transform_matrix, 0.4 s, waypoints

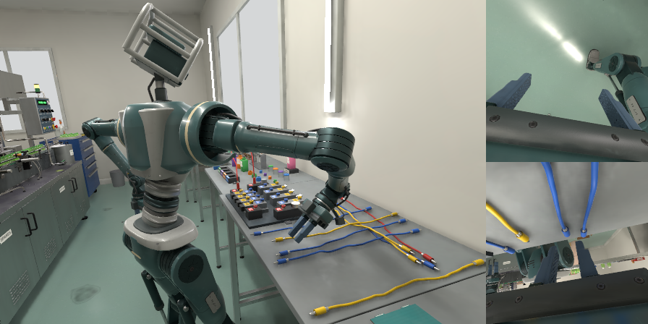R 224 -368 908, -65 36 -67, -49 -87 0, 29. L 89 404 791, 0 -2 -100, 0 -100 2, 110. Base. Camera -429 -783 1332, 70 67 -22, 68 -73 -6
right matrix: 0.584 -0.486 -0.650 0.224 -0.326 -0.874 0.360 -0.368 -0.743 0.002 -0.669 0.908; gripper: 0.029
left matrix: 1.000 0.001 -0.001 0.089 0.001 -1.000 -0.015 0.404 -0.001 0.015 -1.000 0.791; gripper: 0.110
base: 0.000 0.000 0.000

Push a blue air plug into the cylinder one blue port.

right matrix: 0.595 -0.459 -0.660 0.195 -0.309 -0.888 0.340 -0.352 -0.742 0.002 -0.670 0.867
